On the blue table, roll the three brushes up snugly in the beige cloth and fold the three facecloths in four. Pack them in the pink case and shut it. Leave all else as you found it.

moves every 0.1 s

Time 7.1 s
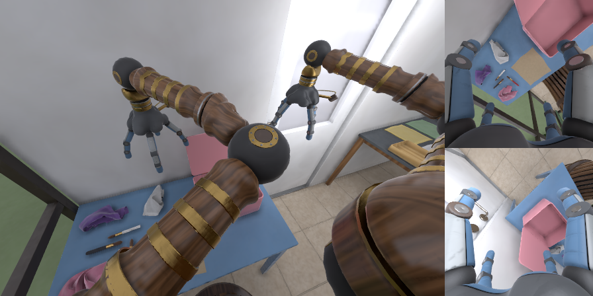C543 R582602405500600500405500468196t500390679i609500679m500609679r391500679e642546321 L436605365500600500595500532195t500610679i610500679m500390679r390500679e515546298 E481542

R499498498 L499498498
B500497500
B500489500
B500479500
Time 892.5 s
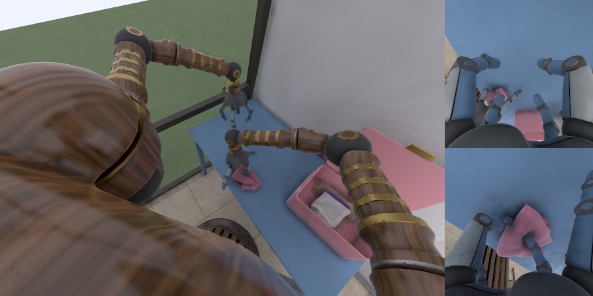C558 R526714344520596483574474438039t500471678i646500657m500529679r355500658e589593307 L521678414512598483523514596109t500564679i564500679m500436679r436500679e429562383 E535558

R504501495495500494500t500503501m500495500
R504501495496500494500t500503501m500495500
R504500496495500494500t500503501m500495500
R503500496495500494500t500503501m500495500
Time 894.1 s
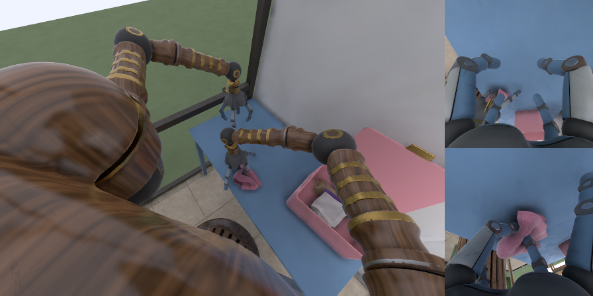C558 R528715343530592475570461440008t500488678i639500664m501515680r362500664e580594309 L521678414512598483523514596109t500564679i564500679m500436679r436500679e429562383 E535558

Ri492500506r508500506
R500498498i492500505r508500505
R500496498i492500505r508500505
R501493499i492500505r508500505
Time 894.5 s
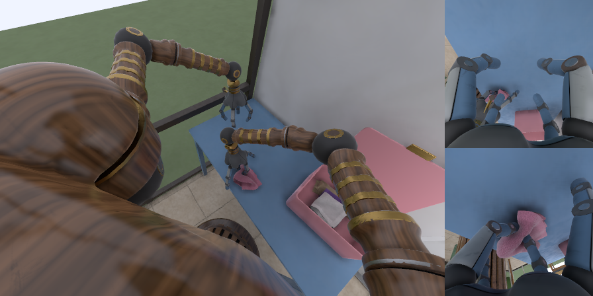C559 R528714342530592475570461440008t500488678i630500669m501515680r371500670e581594309 L521678414512598483523514596109t500564679i564500679m500436679r436500679e429562383 E535558

R501491499i492500505r508500505
R500490499i491500505r509500505
R500490498i492500504r507500504
R501489498r505500502
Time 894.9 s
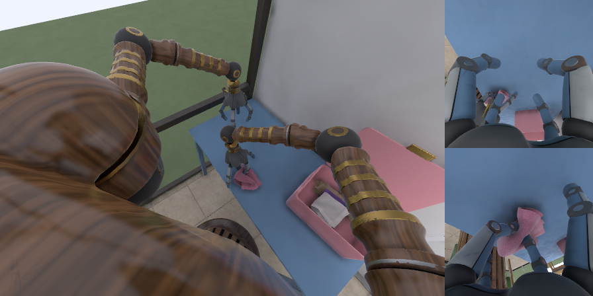C559 R528710342529592475570461440007t500488678i619500676m501514680r381500676e582592309 L521678414512598483523514596109t500564679i564500679m500436679r436500679e429562383 E535558

R503488497i496500502r503500501
R504486496501500501500r503500501
R504485495
R504485495501500501500
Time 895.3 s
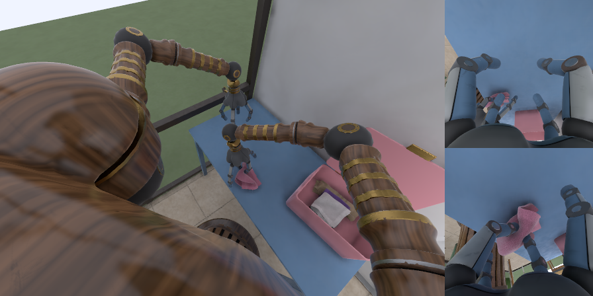C559 R530705341529593476571463440007t500487678i616500677m501514680r384500677e587588309 L521678414512598483523514596109t500564679i564500679m500436679r436500679e429562383 E535558

R504486495501500502500
R504486496
R504485496501500501500
R504485495501500501500
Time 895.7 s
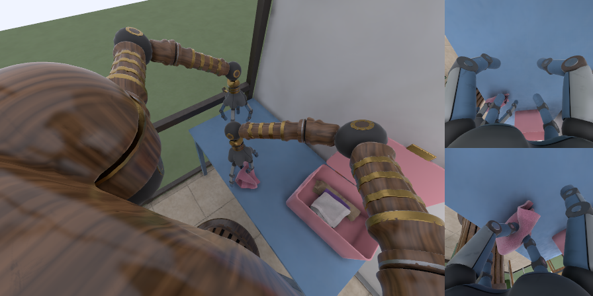C559 R531699340526594478572466439007t500487678i616500677m501514680r385500677e592584308 L521678414512598483523514596109t500564679i564500679m500436679r436500679e429562383 E535558

R505484495501500502500
R506484496502500503500e514498495
R507484496502501503500
R506484495501501502500
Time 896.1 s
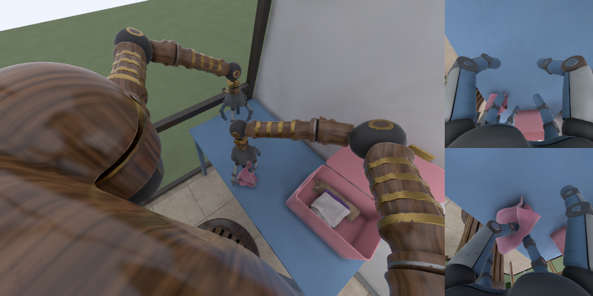C558 R534693339523595481573470438007t500487678i616500677m501514680r385500677e599581306 L521679414512598483523514596109t500564679i564500679m500436679r436500679e429562383 E535558

R506483496502500502500
R506483496502500502500
R506483497502501502500
R506483499502501503500
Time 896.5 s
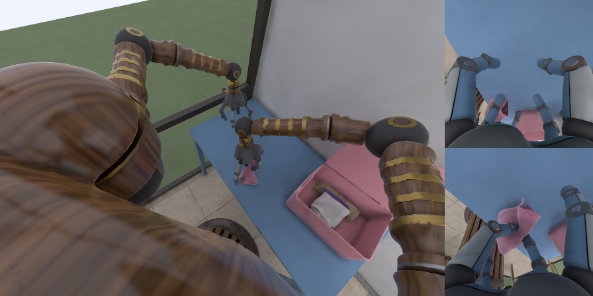C559 R536687338519597484573475437007t500487679i616500677m501514680r385500677e606577304 L521679414512598483523514596109t500564679i564500679m500436679r436500679e429562383 E535558

R506482500502502503500
R507481501502502502500m499479487
R506481501502502502500
R506482501503503502500
